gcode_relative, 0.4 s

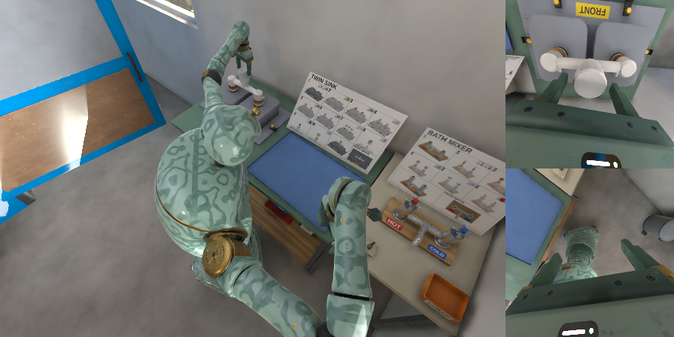R 366 -189 380, 0 0 -100, 0 -100 0, 110. L 197 774 282, 0 1 -100, -56 83 1, 78. Base. Camera 141 -413 1067, 4 56 -83, 99 -10 -3

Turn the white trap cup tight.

T2 G91 G1 X11.5 Y-33.4 Z26.6 A0.0 B0.0 C3.9 S84.6
